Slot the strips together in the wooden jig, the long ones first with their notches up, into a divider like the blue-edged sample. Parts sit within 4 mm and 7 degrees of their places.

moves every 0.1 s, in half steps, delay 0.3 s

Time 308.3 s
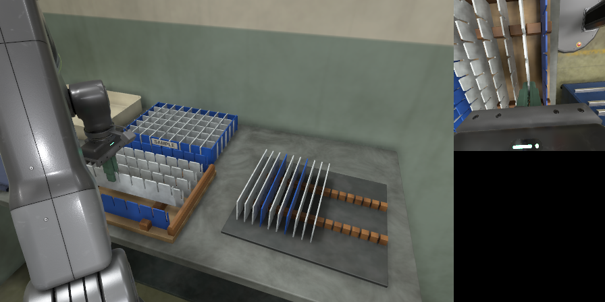C534 R425632409500600500466500406002e434502350

R503498498
R508498497
hold
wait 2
R499512498
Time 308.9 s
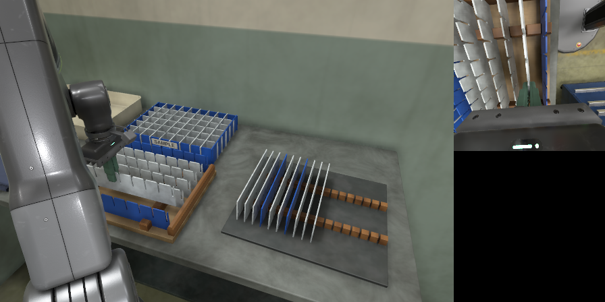C534 R426632409500600500466500406002e435502350

R499528498
R502534499
R502534499
R502530499501502502500
R502526499
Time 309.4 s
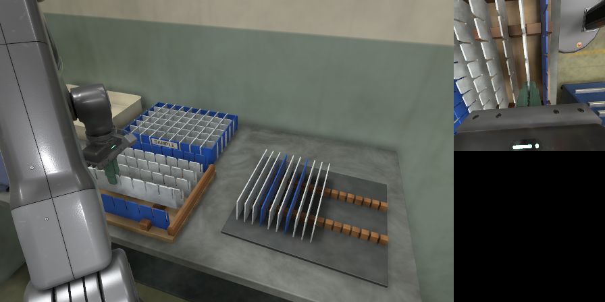C534 R425636409501600500466500406002e433504353

R502520499
R500516497500500500500
hold
hold
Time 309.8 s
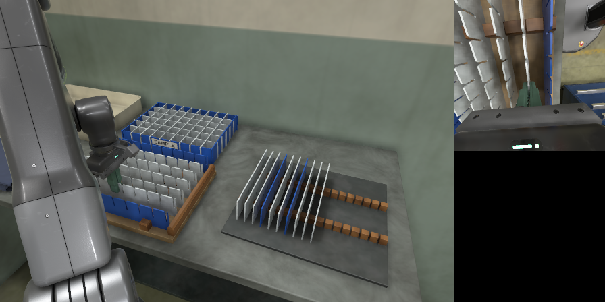C534 R426642409500600500465500406002e431507357

R502502499
hold
hold
R502498499
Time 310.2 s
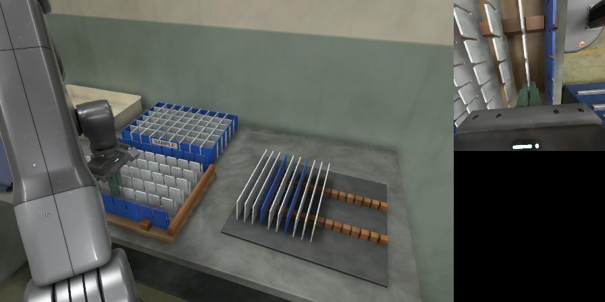C534 R426644409500600500465500406002e431508358

hold
hold
hold
R502500499500500500510
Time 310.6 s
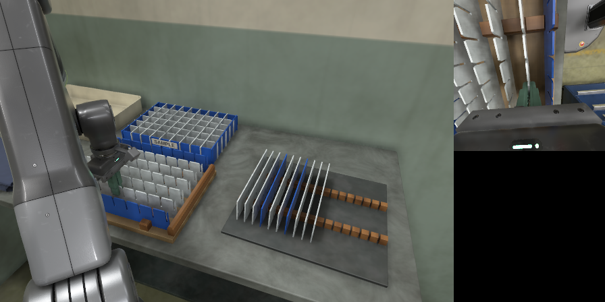C534 R426644409500600500465500406002e431508358

hold
hold
hold
R500492497
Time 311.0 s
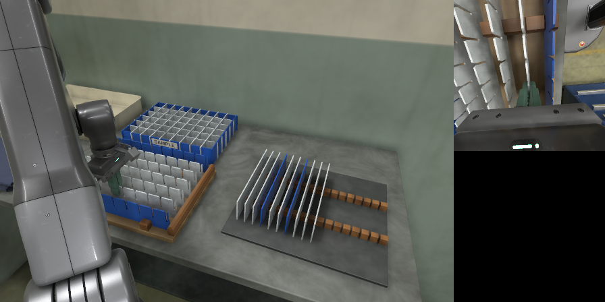C534 R426644409500600500465500406003e431508358

R500478497
R503460498
R508430497500502500500
R519412499500508500500
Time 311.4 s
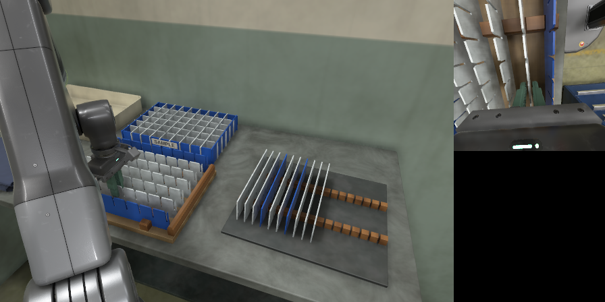C534 R426643409500600500465500406012e432507357

R549420499500518500500
R577442500500526500500
R594470500500532500500
R603490498500536500500
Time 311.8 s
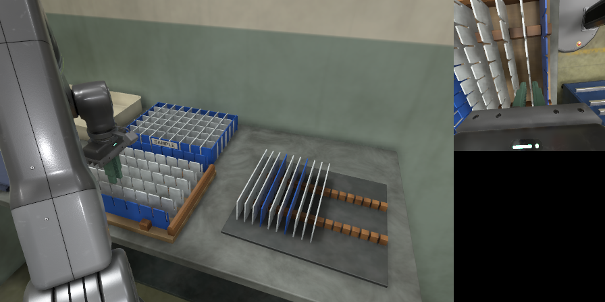C534 R429627409500600500461500408012e439500346

R606498499500536500500
R607500500500536500500
R606502501500536500500
R604502500500536497500
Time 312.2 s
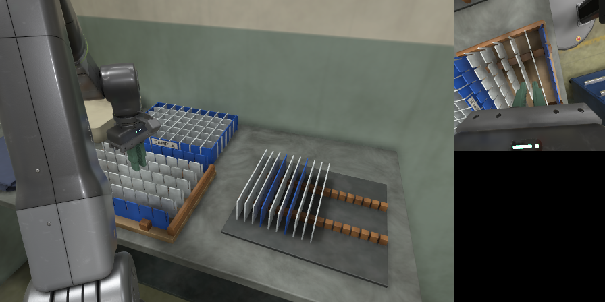C534 R450622409500600500439500421012e449497344

R606500499500536497500
R606500499500538500500
R604500500500538500500
R606500501500536497500
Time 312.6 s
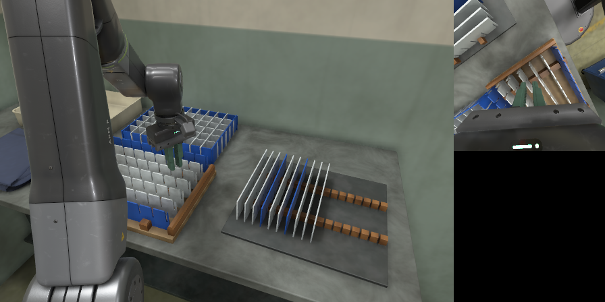C534 R473622409500600500420500440012e458498346

R604500500500536497500
R604500500500536500500
R604500500500536500500
R604500500500536497500
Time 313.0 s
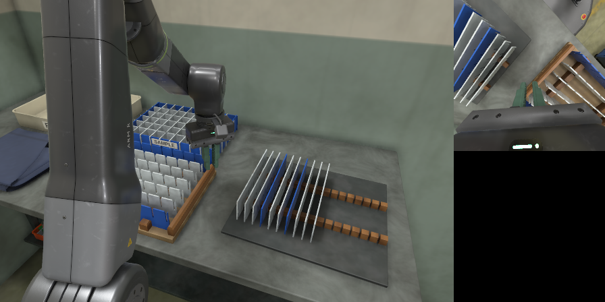C534 R497622410500600500406500465012e468500350

R604500500500536497500
R604500500500536500500
R604500500500536500500
R602500499500536497500
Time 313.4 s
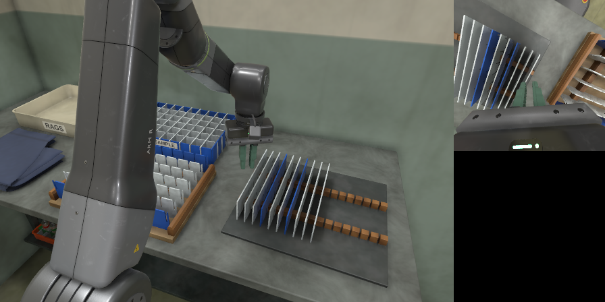C534 R520622410500600500400500493012e480504353

R602500499500536497500
R604500500500534500500
R604500500500528500500
R592498499502520499500
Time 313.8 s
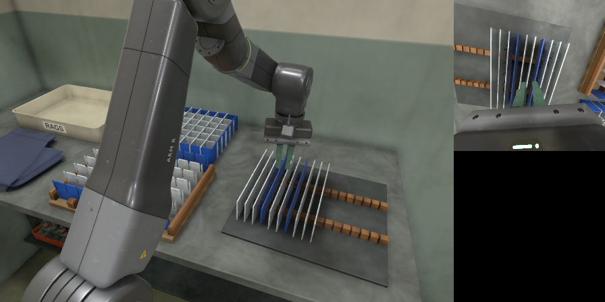C534 R543623410500600500402500521012e492511357

R566498498500510497500
R540498500499504498500
R516498501
R502498499
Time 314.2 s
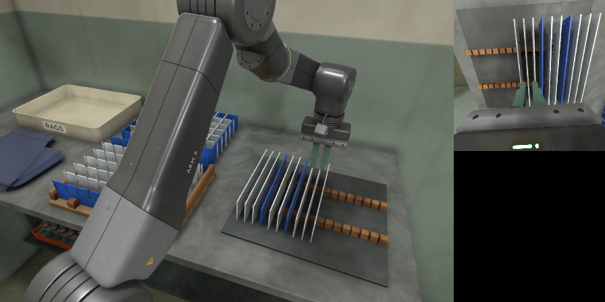C534 R565623410500600501408499539012e504518359

hold
hold
hold
hold
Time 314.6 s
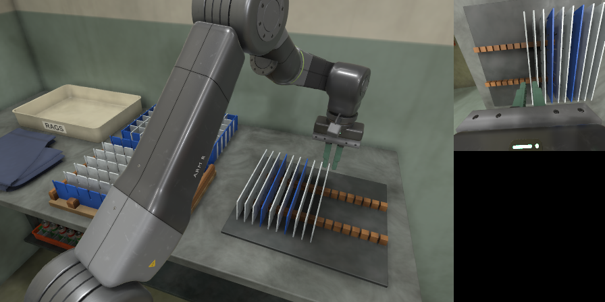C534 R569623411500600500408500540012e505519360

R494498499
hold
R494498499
hold
hold
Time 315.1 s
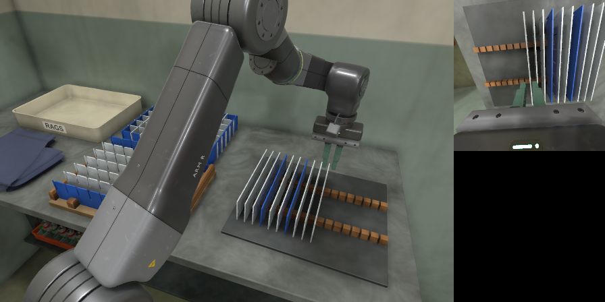C534 R568623411500600500408500540012e505519360

R499498498
R499506498
R499520498
R499542498
R499566498
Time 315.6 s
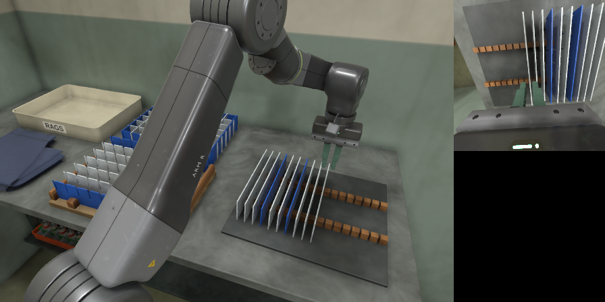C534 R568624411500600500408500540012e505519360

R499574498
R499562498
R499548498
R497536500
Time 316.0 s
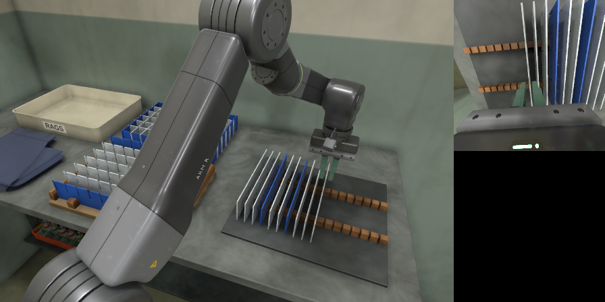C534 R568637411500600500408500540012e508525364

R497524500
hold
R499500498
R499498498502500499488
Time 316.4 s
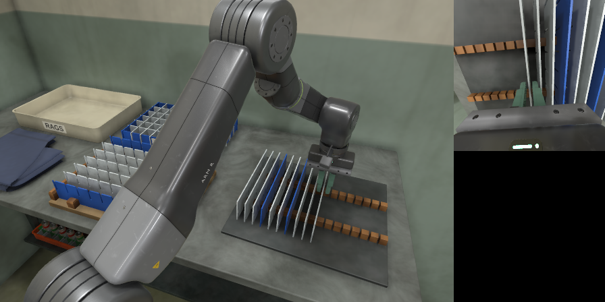C534 R568646411500600500408500540012e511529367

hold
hold
hold
hold
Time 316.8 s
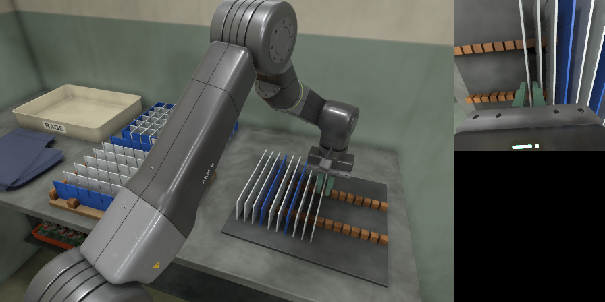C534 R568646411500600501408500540012e511529367

hold
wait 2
R497482500
R497462500
R499438498
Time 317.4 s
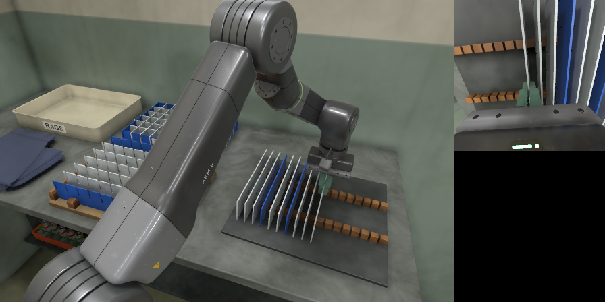C534 R568646411500600500408500540002e511529367

R496422498
R486412501
R468416507
R437444512
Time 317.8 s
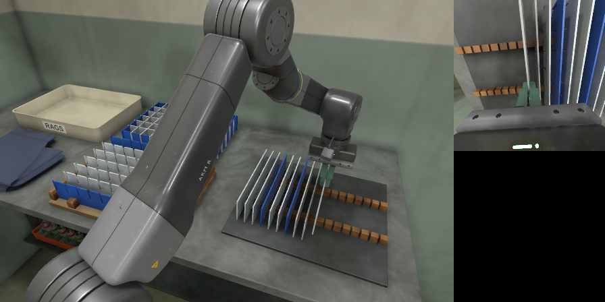C534 R568634411500600501408500540002e507523363

R410476517498498501500
R398492521
R395496520
R395498520
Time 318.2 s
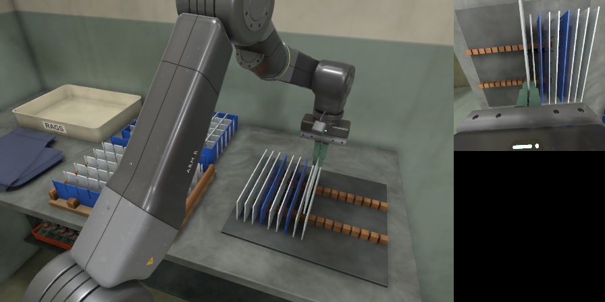C534 R556621413500600500408500539002e497514359

R395498520
R395500520501498502500
R395498520
R395498520
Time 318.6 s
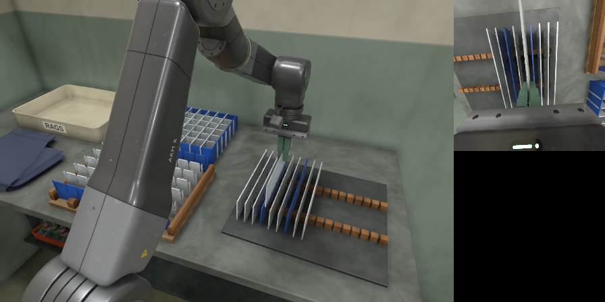C534 R533621418500600500408500539002e485509359

R397498522
R398500521500498500500
R397498519
R397498519
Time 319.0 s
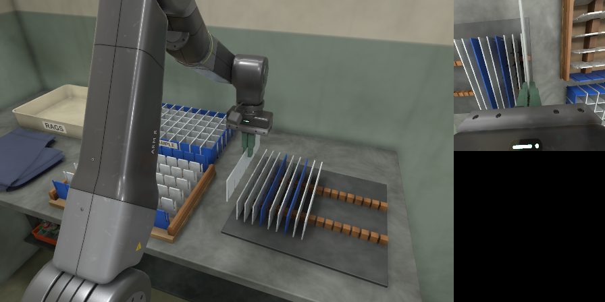C534 R510621423500600500408500538002e474506359

R398498521
R398500521501498502500
R397500519
R397498519
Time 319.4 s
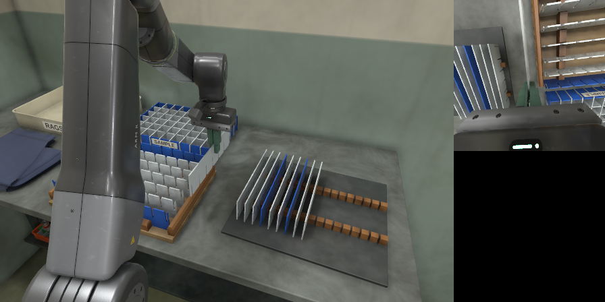C534 R487621428501600500407501537002e463505359

R398498521
R398500521498498501500
R398500521
R399498518
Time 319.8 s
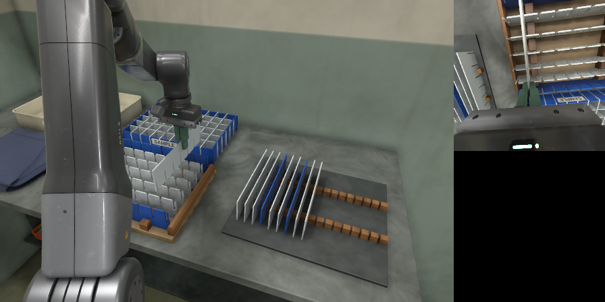C534 R464621433500600501407500537002e453506360

R399496518
R399498518501498502500
R398500521
R398500521
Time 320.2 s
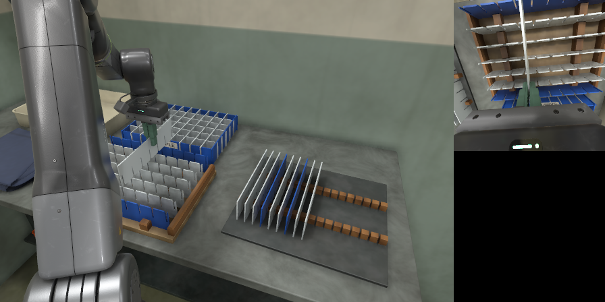C534 R441621438500600500407501536002e442508363

R400502519
R403506517
R410510517
R432508513501498502500
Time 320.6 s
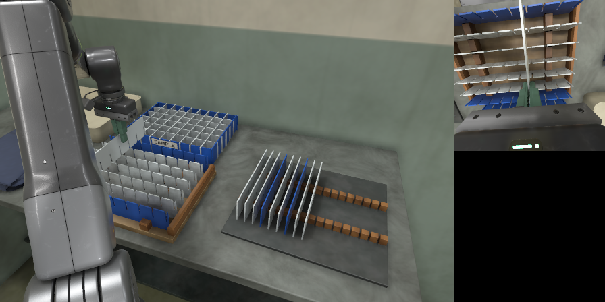C534 R419622443500600500406500535002e432513366

R458506507
R481500501
hold
hold
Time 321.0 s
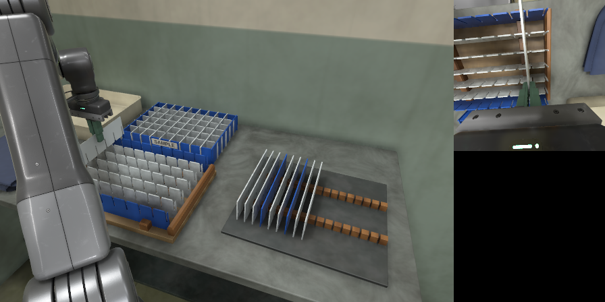C534 R403624446500600500406500534002e424518368

hold
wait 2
R505498496
R506498495
hold
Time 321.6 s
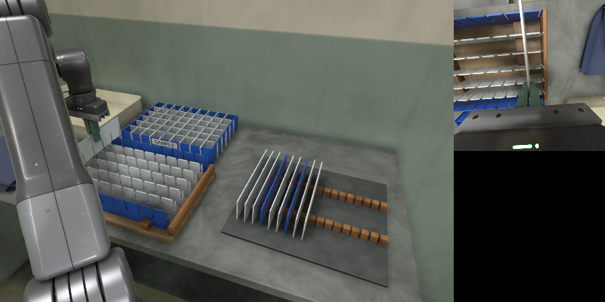C534 R402624446500600500406500534002e423518368

hold
hold
R499508496
R498520497502502499500
R498534497
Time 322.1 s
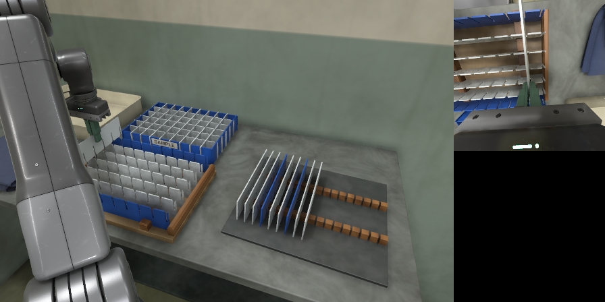C534 R403624446500600500406500534002e424518368

R500542497
R503542498
R503542498
R500540497
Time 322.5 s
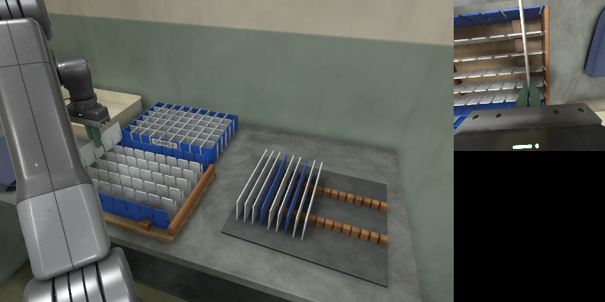C534 R402631445500600501406500535002e422520370

R500536497
R500532497
R500532493
R500532490
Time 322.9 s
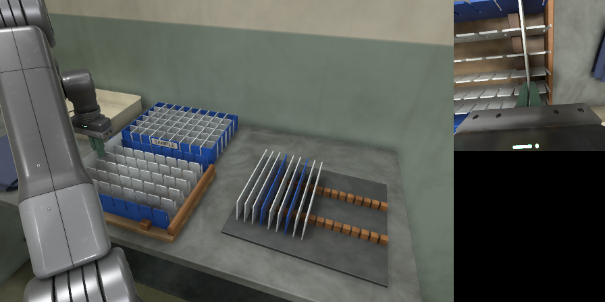C534 R403639446500600500406500535003e421524374

R500536490
hold
hold
hold
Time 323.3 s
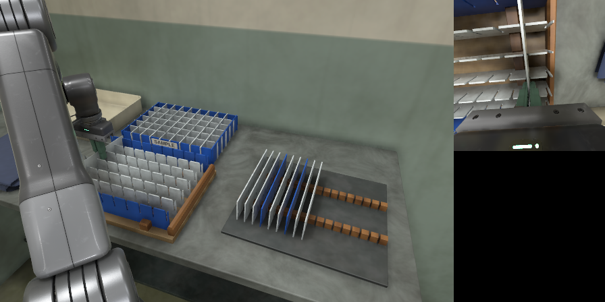C534 R403642446501600502406500535003e420525375

hold
R500500500500500500500
hold
hold
hold
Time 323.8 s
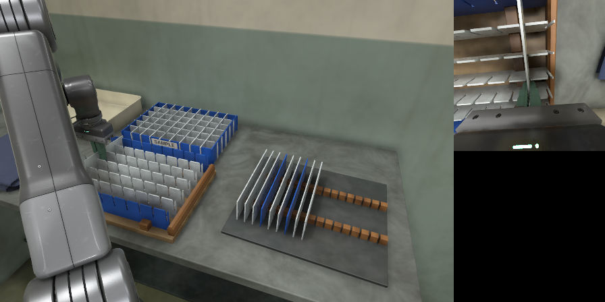C534 R403642446500600502406500535002e420525375

R502498499
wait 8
R502498499500500500510
hold
hold
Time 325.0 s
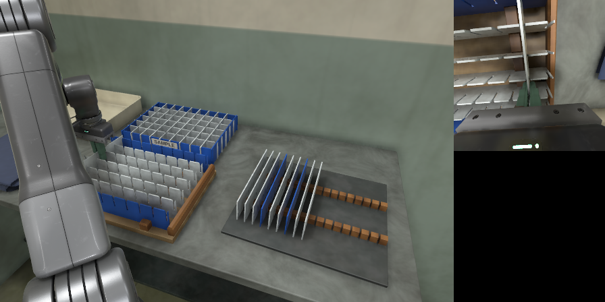C534 R403642446501600502406500535002e420525375

hold
hold
hold
R501498494
R500498493497500500500
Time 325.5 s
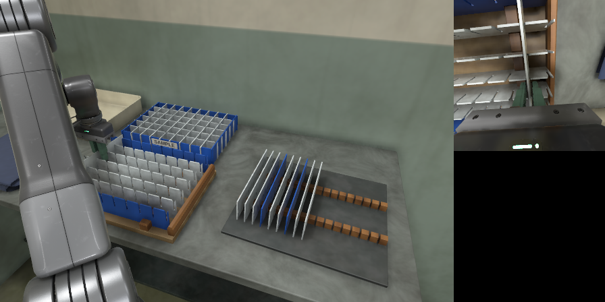C534 R403642446501600502406500535012e420525375

R500484493
R499458496
R501438494
R498434491
R492448476
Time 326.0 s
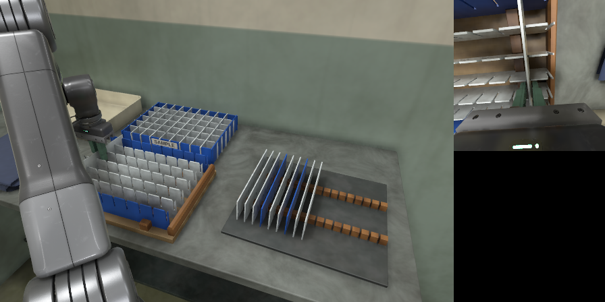C534 R403640446501600500406501535012e421523373

R483472450
R477492432
R476498428
R479498438498500501500
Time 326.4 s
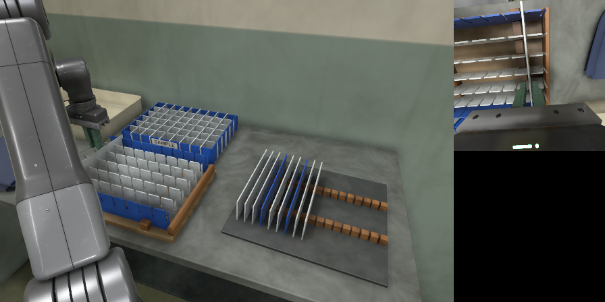C534 R401628442501600501406500535012e422516366

R485498456
R493500473
R498500487
R499498496
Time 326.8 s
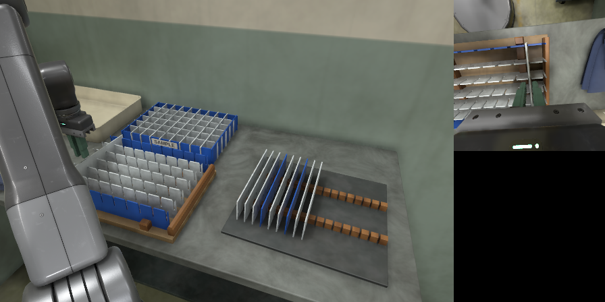C534 R396627428501600500406500535012e421512358

hold
hold
R502510499
R502522499
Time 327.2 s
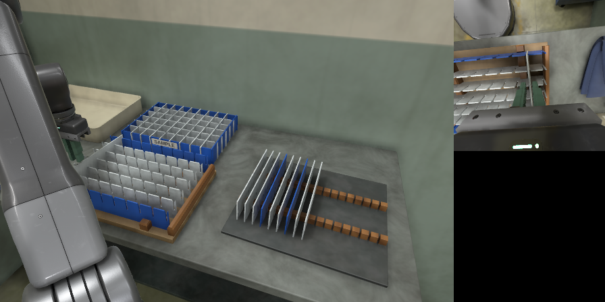C534 R395627426500600500406500535012e420511357

R500532497
R500536497501498502500
R502532496
R503524498
R502512499
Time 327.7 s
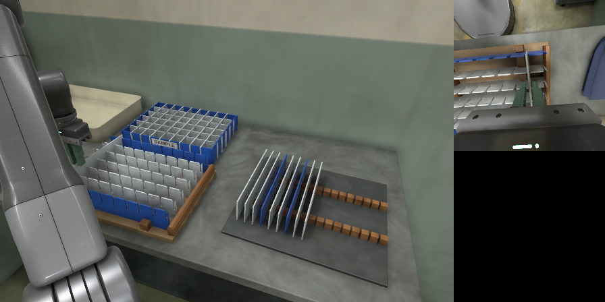C534 R395633426500600500406500535012e419514360

hold
hold
R500498497500500500487
hold
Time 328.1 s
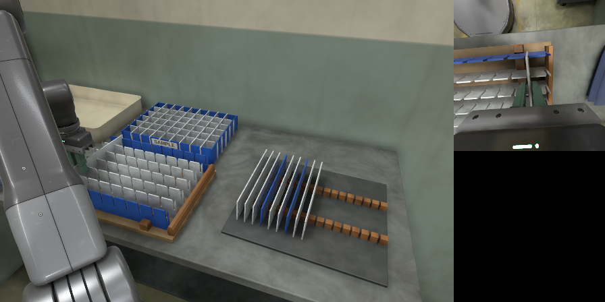C534 R395638426500600500406500534012e418515362

hold
R502498499
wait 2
R500502497
R500510497
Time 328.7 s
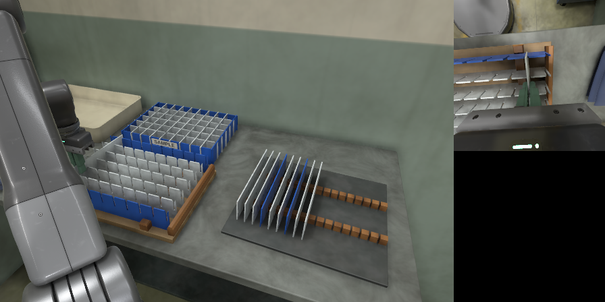C534 R395638426500600500406500534002e418515362

R500516497
R503520500
R503522500
R503520500
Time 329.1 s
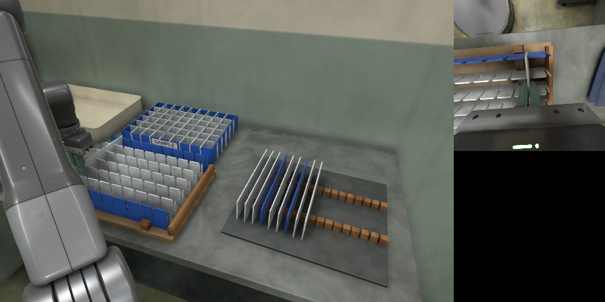C534 R395639425500600500406500534002e417516362

R503518500
R502516503
R502514503
hold
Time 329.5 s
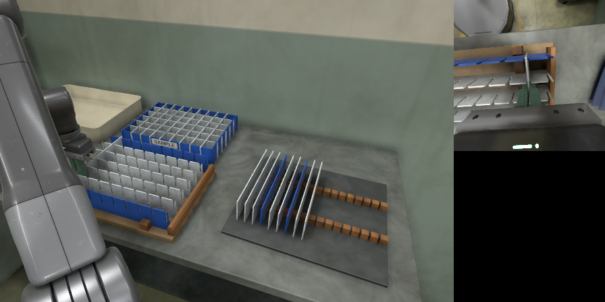C534 R395643425500600501406500534002e416518364

hold
R503500500
hold
hold
hold
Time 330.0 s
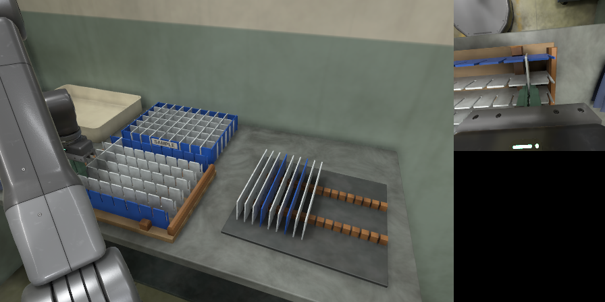C534 R395644425500600500406500534002e416518364

R502498499
hold
hold
hold
R502500499500500500510
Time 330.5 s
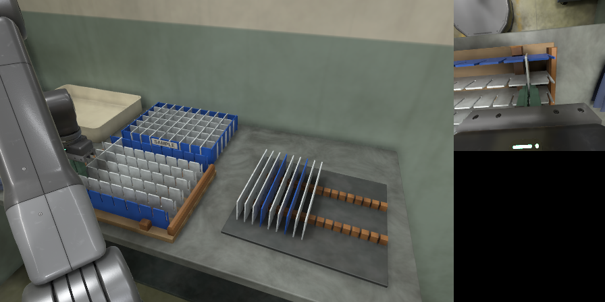C534 R395644425500600500406500534002e416518364

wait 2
R502498499
R502494499
R502484499
R503468500
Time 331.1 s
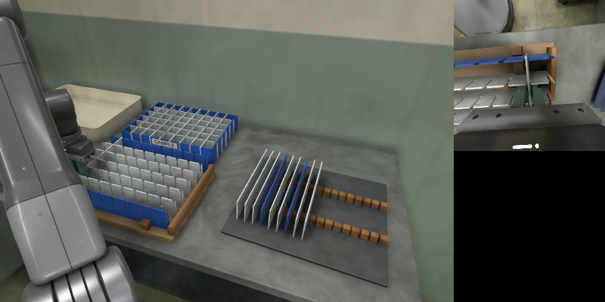C534 R395644425500600500406500534012e416518364

R507438500
R516414498
R544416495
R574436492
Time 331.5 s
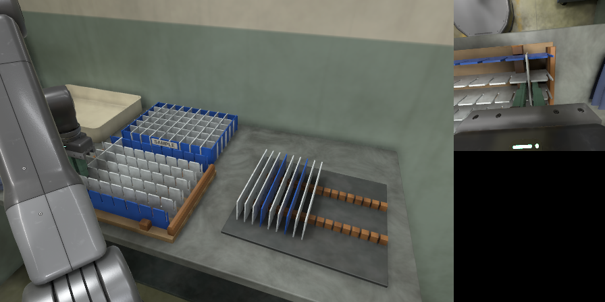C534 R395639425500600500406500534012e418514361

R596466491
R604488490500502500500
R607498490
R607500490
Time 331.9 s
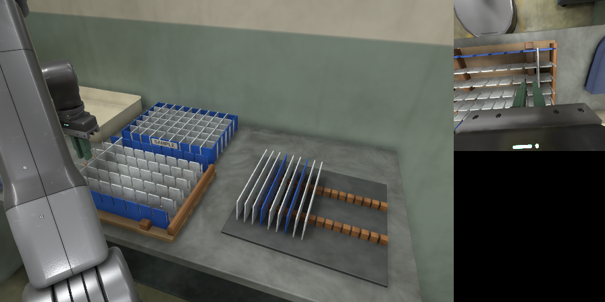C534 R407623425500600500406500534012e429506354

R607500490
R607498490500502500500
R609498489
R609498489
